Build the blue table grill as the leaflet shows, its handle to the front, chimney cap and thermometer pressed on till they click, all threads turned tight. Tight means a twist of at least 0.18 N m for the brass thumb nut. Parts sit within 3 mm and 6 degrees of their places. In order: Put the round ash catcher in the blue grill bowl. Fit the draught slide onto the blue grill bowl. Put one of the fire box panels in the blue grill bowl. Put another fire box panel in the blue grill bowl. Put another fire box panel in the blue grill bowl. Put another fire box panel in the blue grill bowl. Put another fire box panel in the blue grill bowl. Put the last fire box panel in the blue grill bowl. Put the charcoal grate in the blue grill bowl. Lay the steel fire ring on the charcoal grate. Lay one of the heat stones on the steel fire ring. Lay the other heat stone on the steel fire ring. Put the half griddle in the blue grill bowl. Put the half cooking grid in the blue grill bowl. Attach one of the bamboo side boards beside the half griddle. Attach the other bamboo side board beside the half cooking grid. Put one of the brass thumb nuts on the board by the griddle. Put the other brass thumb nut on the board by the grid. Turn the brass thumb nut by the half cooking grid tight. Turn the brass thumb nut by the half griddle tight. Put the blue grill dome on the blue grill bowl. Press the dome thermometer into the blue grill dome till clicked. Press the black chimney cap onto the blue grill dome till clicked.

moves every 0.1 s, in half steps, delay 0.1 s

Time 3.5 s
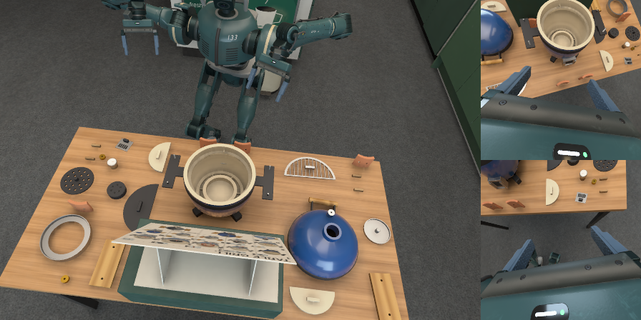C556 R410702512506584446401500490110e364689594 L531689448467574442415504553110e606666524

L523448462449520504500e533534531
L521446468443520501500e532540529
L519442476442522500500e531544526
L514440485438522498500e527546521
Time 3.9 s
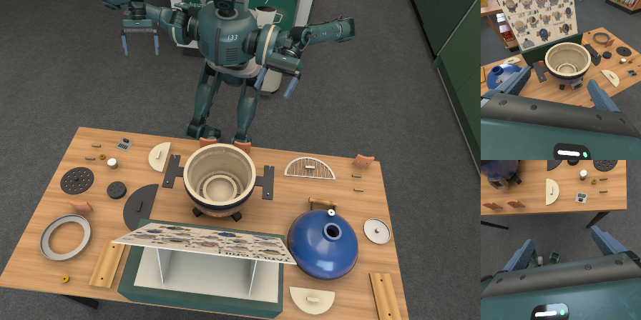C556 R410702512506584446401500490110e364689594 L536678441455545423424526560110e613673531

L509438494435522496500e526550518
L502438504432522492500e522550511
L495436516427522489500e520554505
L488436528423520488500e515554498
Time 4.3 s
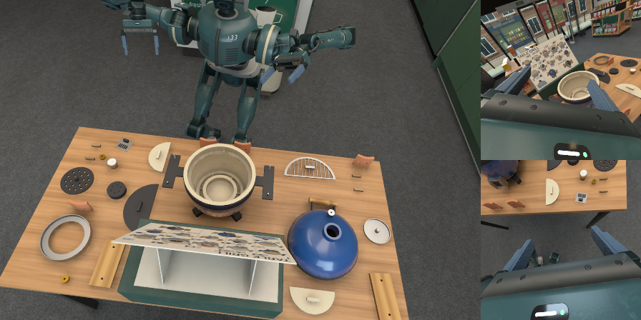C556 R410702512506584446401500490110e364689594 L537662441440502420438563548110e620687535

L481438540419520486500e511550493
L474440554416518484500e508550486
L467442571412516484500e506552475
L459448587406516481500e502546473
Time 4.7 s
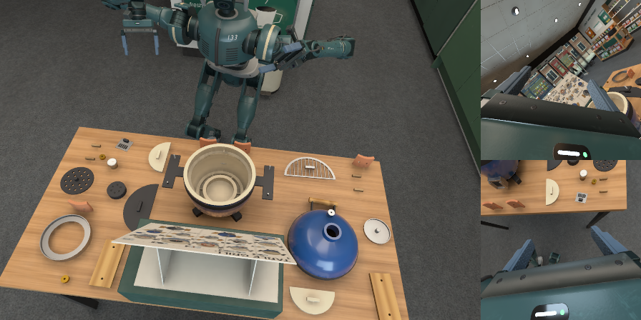C556 R410702512506584446401500490110e364689594 L531649453428464441452587506110e622698532

L453458600400514480500e497540466
L449474612399514478500e493532461
L449492616399514478500e492524460
L446514617401514478500
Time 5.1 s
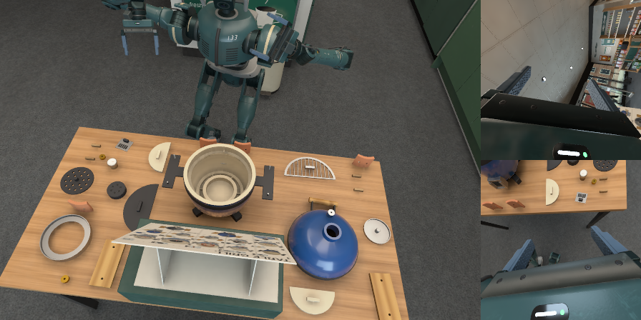C556 R410702512506584446401500490110e364689594 L522643473417448480462579452110e621704526

L445534614402514476500
Re502500501 L449552607405516475500e484506457
L454572596405518475500e482496464
L453592593398520471500e479490462
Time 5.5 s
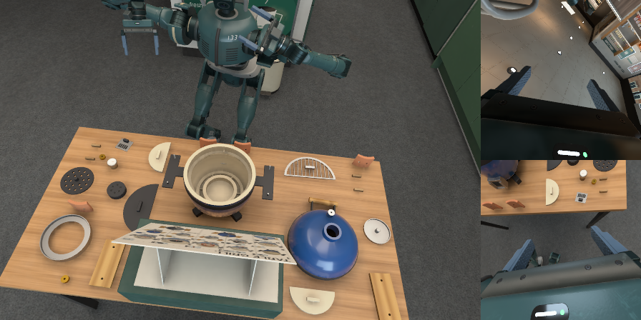C556 R410702512506584446401500490110e364689594 L511651497409465523464535413110e618708517

L462602571406518469500e478484463
L473608549412518468500e478480466
L483612532415520467500e477476468
L492610514417520467500e478474470
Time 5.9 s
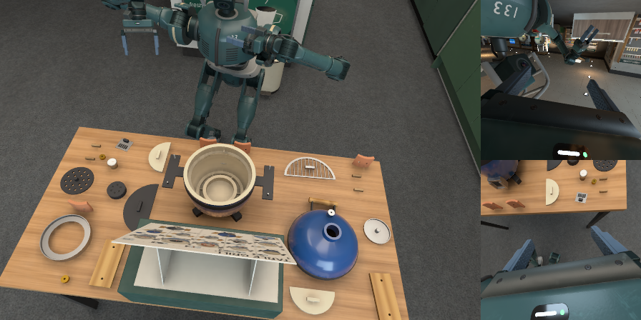C556 R410702512506584446401500490110e364689594 L503677512414519547449474418110e613703507

L500606493419518463500e479470473
L510598476425516462500e481464481
L518586462428516461500e482462484
L524574452430514460500e480462486
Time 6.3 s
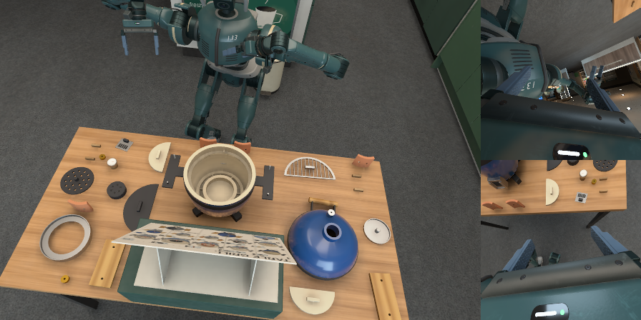C556 R410702512505584446401500490110e364689594 L505699508433567532428452450110e608696503

L530558443437512462500e482462491
L534542436441510462500e484462495
L538528434444506461500e483462497
L541518436448504462500e486464501
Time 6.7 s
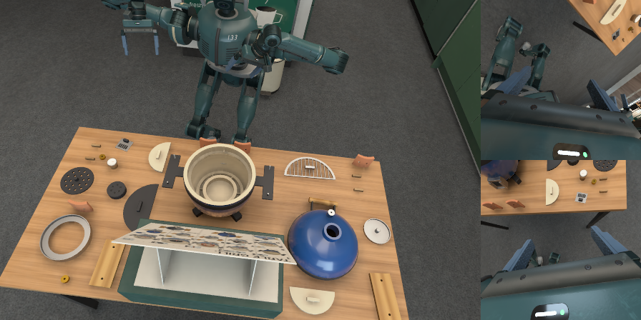C556 R410702512506584446401500490110e364689594 L511709496455589505413457476110e606690501

L541506440454502463500e487466502
L539496444458500465500e489466503
L538488448462500470500e490472505
L536484456467500473500e491476506
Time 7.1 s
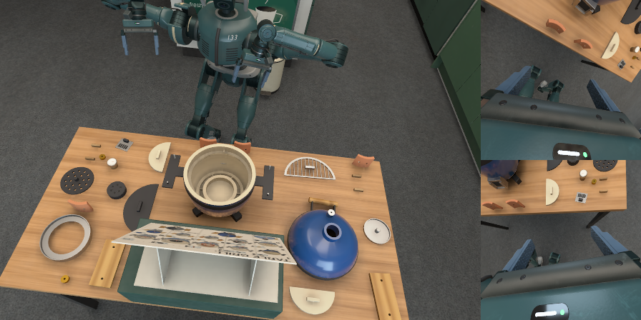C556 R409702512506584446401500490110e364689594 L520710483480594473403476489110e603682502

L533480461471498475500e491476506
L527480467476496478500e491478506
L524480475479496480500e492482505
L521482480482496484500e495486504
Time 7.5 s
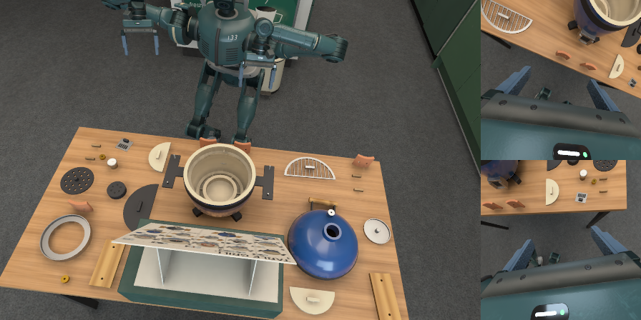C556 R409702512506584446401500490110e364689594 L527705475497589454401492491110e601677503

L515486486487498487500e497488505
L511490490491498492500
L506494494
L502498497498500499500
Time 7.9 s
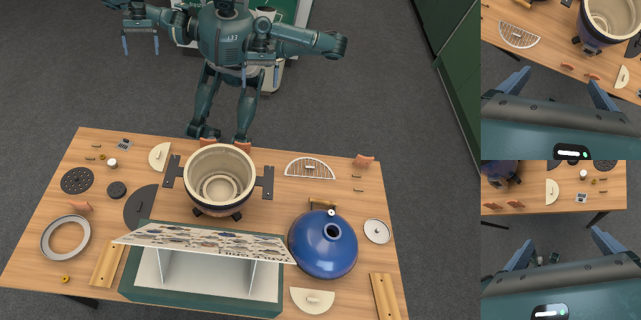C556 R409702512506584446401500490110e364689594 L531702472505584446401500490110e600675504

hold
L499500502
hold
hold
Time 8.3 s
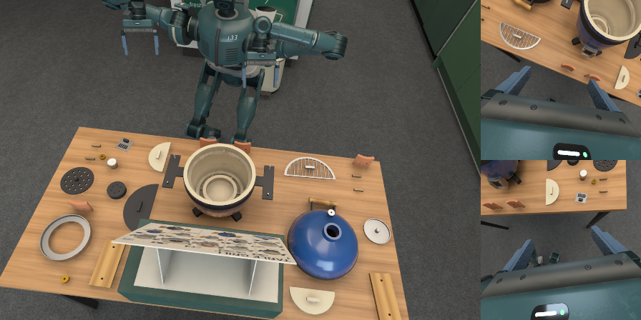C556 R410702512506584446401500490110e364689594 L531702472505584446401500490110e600675504

hold
B502501501
B509503504
B519505508
L500502496 B529509512
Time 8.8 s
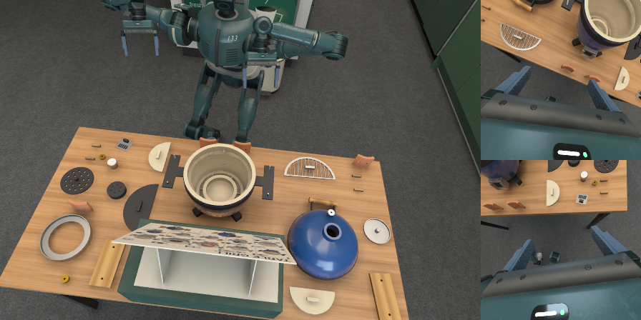C556 R410702509506584445401500489110e364689592 L531702470506584446401500489110e601674503

B539512516
B547515519
B553517521
B557519524
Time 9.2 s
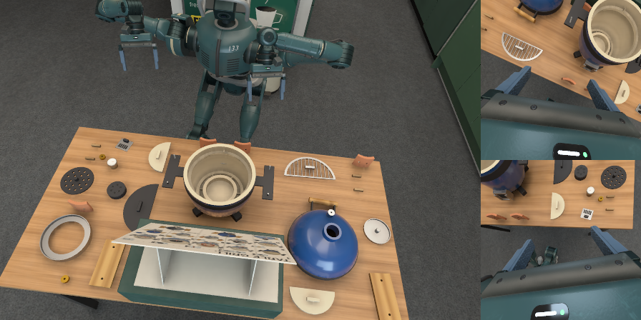C556 R414702485509584446401500484110e363689569 L537702453509584446401500484110e604675491

B561520526
B562520526
B562520525
B559519524
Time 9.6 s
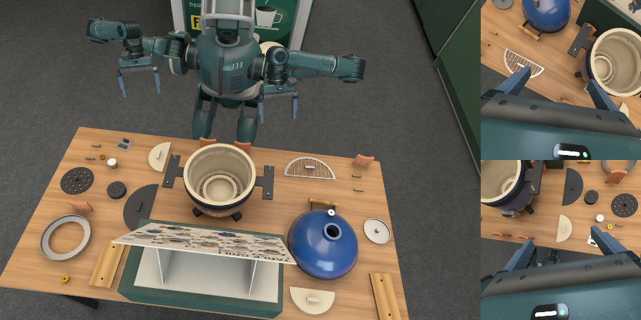C556 R423702446514584447403500475110e366689521 L548702424513584447403500475110e613675467

B555518523
B550516521
B543514518
B534511515
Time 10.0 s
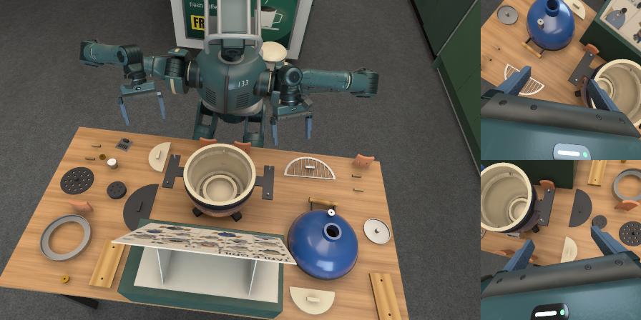C556 R431702420517584448405500469110e369689495 L558702406516584448405500470110e618675454

B525508511
B516504506
hold
hold
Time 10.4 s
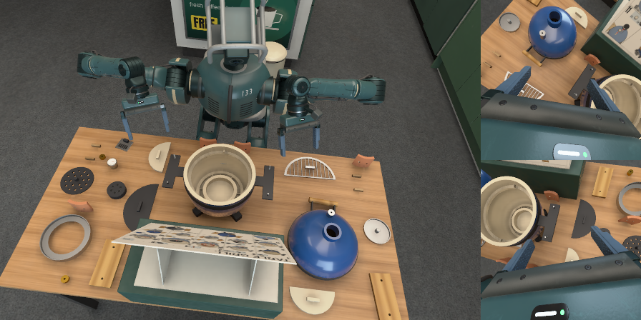C556 R435702408518584449406500467110e372689478 L562702397518584449406500467110e622675445

hold
hold
hold
hold
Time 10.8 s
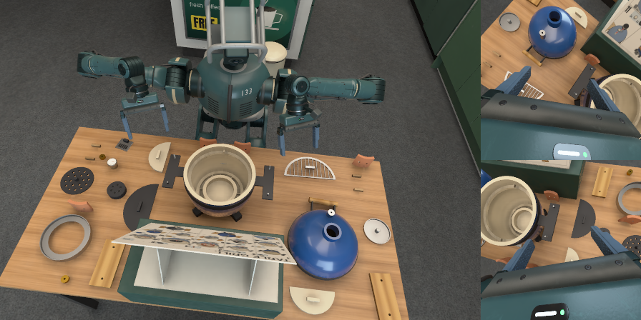C556 R435702409518584448406500467110e372689478 L562702398518584448406500467110e622675446

L503502499500500500460
L512508496502498501460
L525516489503494502460
L547530480508490502460
L567544470511488504460
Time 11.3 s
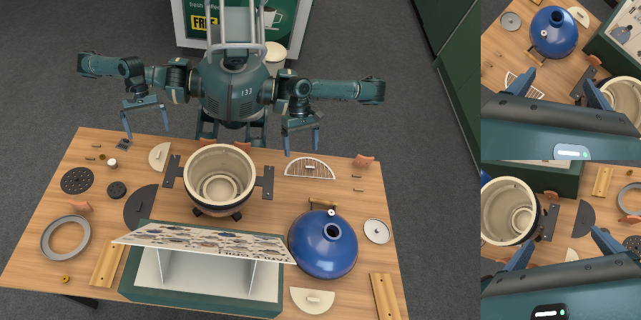C556 R435702409518584448406500467110e372689478 L566705396519585451407500464083e625679447

L580552464513486506460
L585556463515484507466
L587556461514482508500
L588556462512482507500
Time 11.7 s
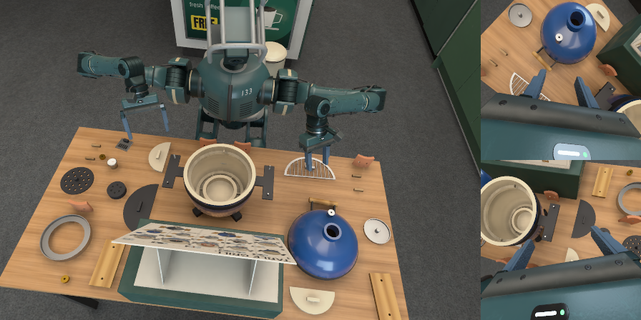C556 R435702409518584448406500467110e372689478 L582715390519590461411500455052e631690450

L591558461512482507500
L589558460514482508500e508520514
L587558461514482508500
L587556461511482509500
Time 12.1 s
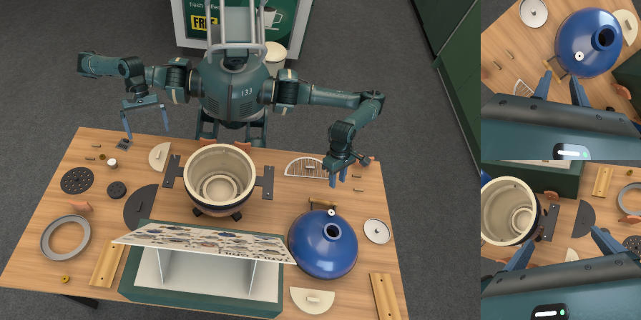C556 R435702409518584448406500467110e372689478 L604730380517595475419500442036e634698454

L587558461511484509500
L585556460511484509500
L583554459510482511500
L583554459510482511500
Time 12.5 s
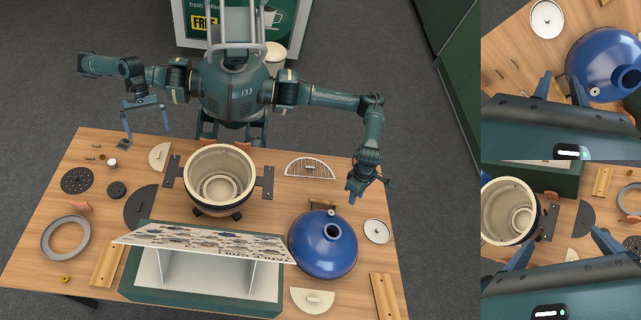C556 R435702409518584448406500467110e372689478 L623743372513598487427500431036e633700451

L583554459510484511500
L583556459510484511500
L575552461508484510500
L566544465506486509500
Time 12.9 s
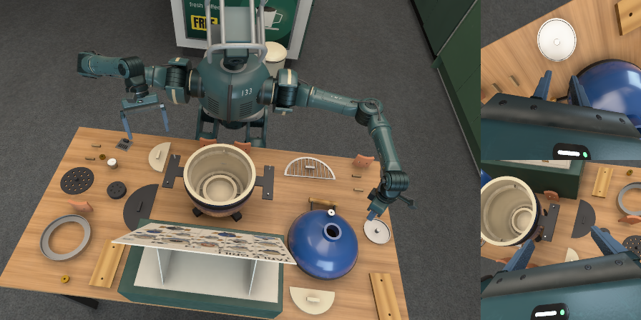C556 R435702409518584448406500467110e372689478 L640754365506600495436500423036e630700442

L547532472505490508500
L529522480501494505500
L513510487
hold
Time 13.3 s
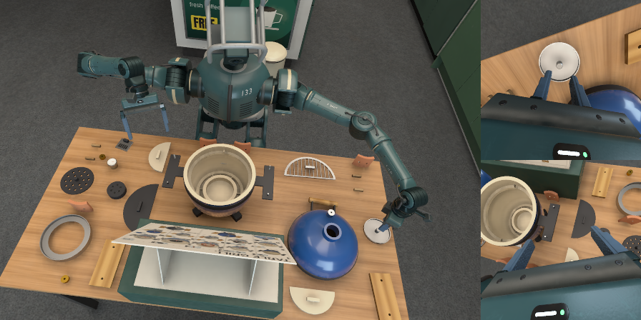C556 R435702408518584448406500467110e372689478 L651762360500600500442500418036e622703429

L499498497500500500500
hold
hold
hold
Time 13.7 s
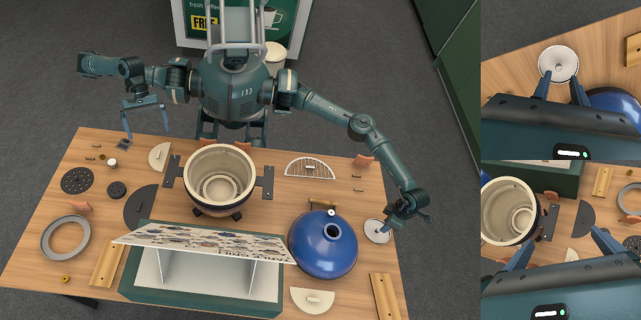C556 R435702409518584448406500467110e372689478 L651762359500600500442500418036e621703428

L499510502
L500522504
L500538507
L500548507
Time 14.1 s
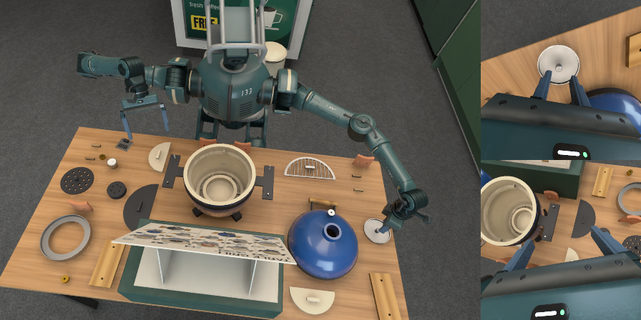C556 R435702409518584448406500467110e372689478 L651766360500600500442500418036e622705429

L500550504
L499544502e498510496
L500532500
L501520498
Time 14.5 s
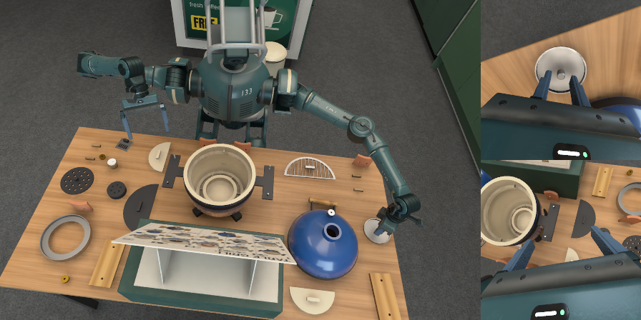C556 R435702409518584448406500467110e372689478 L651775361500600500442500418036e622707429

L500510500
hold
hold
L500500500500500500464
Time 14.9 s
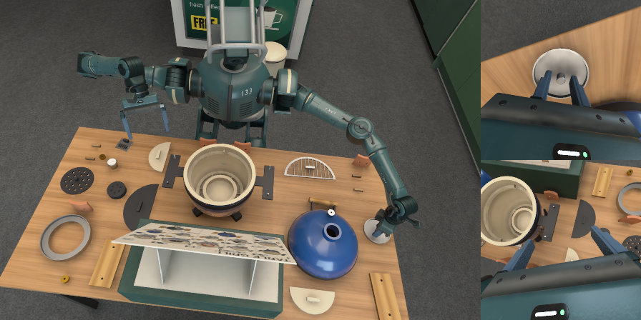C556 R435702409518584448406500467110e372689478 L651778361500600500442500418036e622708428

hold
hold
hold
hold
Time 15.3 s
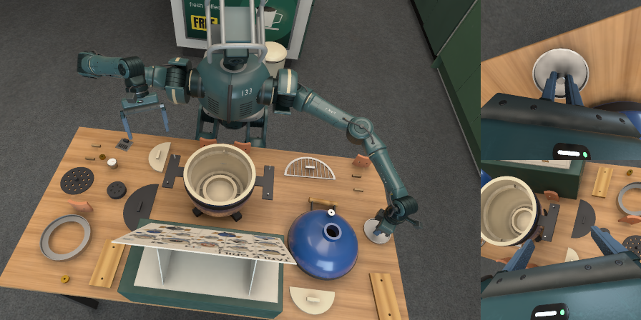C556 R435702409518584448406500467110e372689478 L651778361500600500442500418016e622708428

hold
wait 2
L500494500
L500488500
L499476502
